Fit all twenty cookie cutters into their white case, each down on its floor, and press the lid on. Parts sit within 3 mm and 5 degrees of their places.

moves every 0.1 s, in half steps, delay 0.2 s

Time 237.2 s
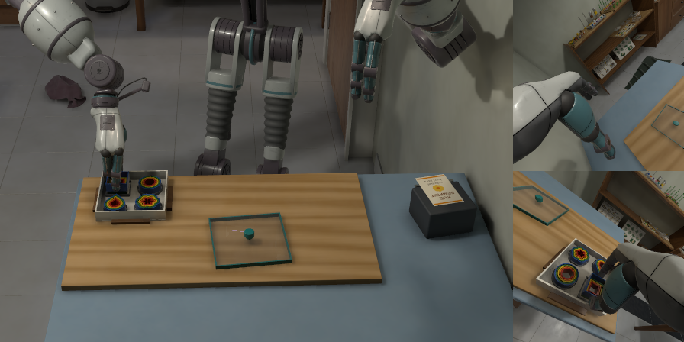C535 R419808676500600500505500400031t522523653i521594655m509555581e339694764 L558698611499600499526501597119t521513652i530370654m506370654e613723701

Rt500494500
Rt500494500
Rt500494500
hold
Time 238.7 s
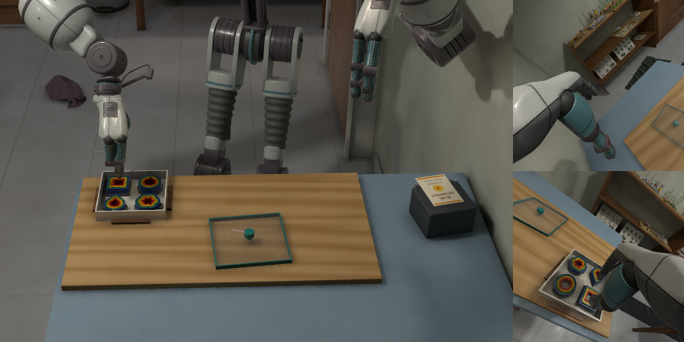C535 R423799674500600500506500400024t521526654i522588655m509554593e339689763 L558697611499600499526501597119t521513652i530370654m506370654e613723701

R592500446500494500500
R592500448500494500500
R592498448500494500500i500501500
R592498448500496500500e571504423
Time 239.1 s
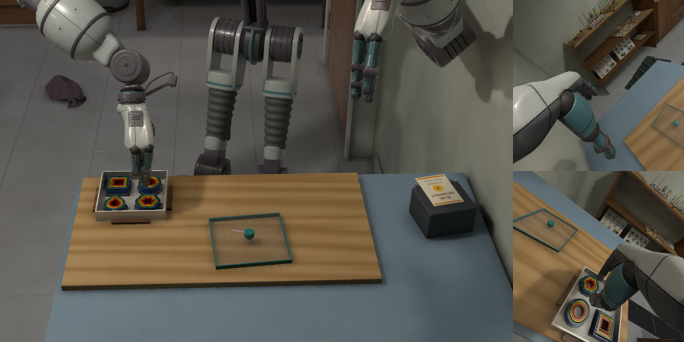C535 R440799663500600500509500400021t521529653i522586655m508554593e349690747 L558698610500600499526501597119t521513652i530370654m506370654e613723701

R592500448500496500500e574504426
R592500446500494500500e574506433
R592500448500494500500e576510438
R592498448498496501500e578510442
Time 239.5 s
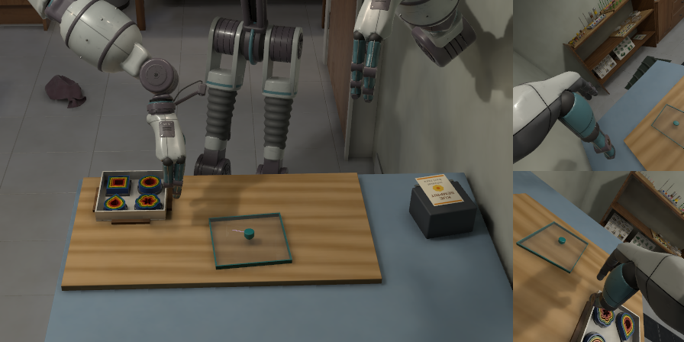C535 R459798652500600501513501401021t521529654i523587655m508554593e364691731 L558698611500600499526501597119t521513652i530370654m506370654e613723701

R592500448497496499500e581508445
R592500446499494498500e582510449
R592498446500494500500e583508453
R588498449498494501500e583510457
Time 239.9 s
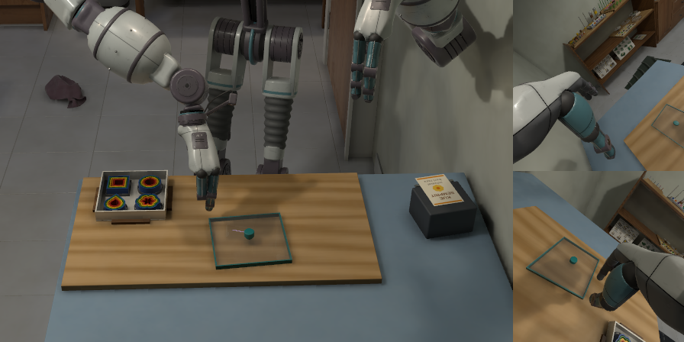C535 R478799641500600501516501401021t521529654i523587655m508554593e380693719 L558698611500600499526501597119t521513652i530370654m506370654e613723701

R576500457e573510467
R560502465497498499500
R540516476499498498500
R525534485
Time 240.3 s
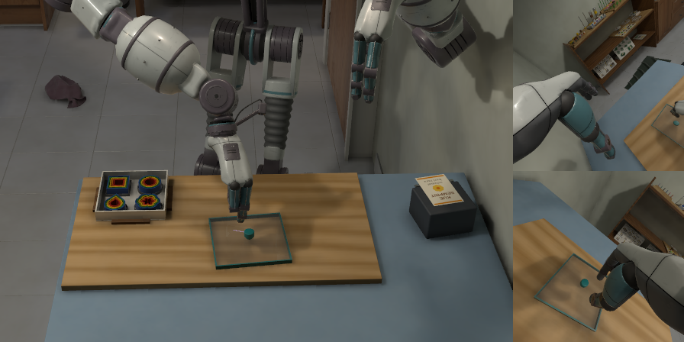C535 R495798631499600501520501402021t521529654i523587655m508554593e397695710 L558698610500600499526501597119t521513652i530370654m506370654e613723701

R512544492
R505540496
R499526498498500501500
hold
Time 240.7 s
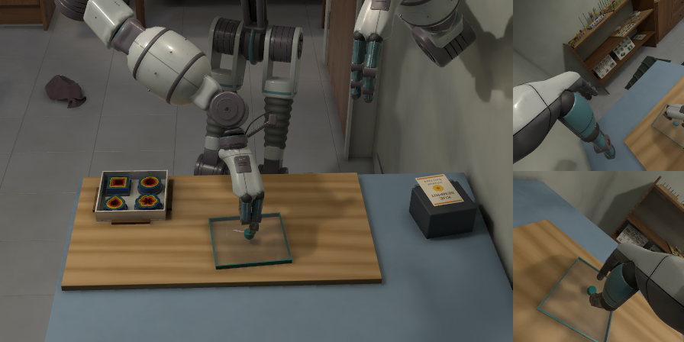C535 R500805628500600501521501402021t521529654i523587655m508554593e405699708 L558698611500600499526501597119t521513652i530370654m506370654e613723701

R500498500
hold
R500502500
R500510500
